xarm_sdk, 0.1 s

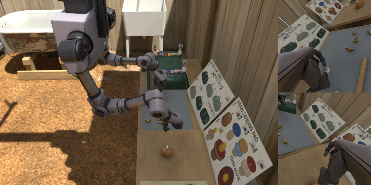R 495 -176 168, 0 0 -100, 76 66 0, 20, tips 15 22 108, 23 71 109, 5 44 74, -11 40 66, -27 38 59. L 363 285 86, 0 0 -100, -93 38 1, 9, tips 15 -29 108, 22 -61 109, 5 -45 64, -12 -42 57, -27 -39 53. Base. Camera 550 -1112 1111, -19 77 -60, 98 22 -3
right.set_servo_cartesian([495.0, -175.8, 168.0, 179.9, 0.1, 131.0])
right.set_gripper_position(181)
right.move_thumb(15.3, 21.7, 108.3)
right.move_index(23.1, 70.6, 109.2)
right.move_middle(5.0, 43.6, 74.2)
right.move_ring(-11.3, 40.0, 65.8)
right.move_little(-27.0, 37.5, 59.1)
left.set_servo_cartesian([363.3, 284.6, 86.0, 179.7, 0.1, -112.2])
left.set_gripper_position(80)
left.move_thumb(14.9, -28.6, 108.4)
left.move_index(22.1, -60.7, 109.2)
left.move_middle(5.0, -44.7, 64.2)
left.move_ring(-11.6, -41.7, 57.4)
left.move_little(-27.4, -38.5, 52.6)
base.move(0.0, 0.0, 0.0)

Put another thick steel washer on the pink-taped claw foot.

right.set_servo_cartesian([495.2, -175.5, 167.8, 179.9, 0.1, 130.9])
right.set_gripper_position(180)
right.move_thumb(15.4, 22.0, 108.4)
right.move_index(23.3, 70.1, 109.2)
right.move_ring(-11.4, 40.0, 65.7)
right.move_little(-27.4, 37.7, 58.7)
left.set_servo_cartesian([376.6, 339.7, 99.9, 180.0, 0.2, -99.5])
left.set_gripper_position(0)
left.move_thumb(15.6, -33.2, 106.9)
left.move_index(21.1, -56.7, 107.2)
left.move_middle(5.0, -44.7, 64.3)
left.move_ring(-11.5, -41.3, 57.6)
left.move_little(-27.2, -39.1, 52.1)
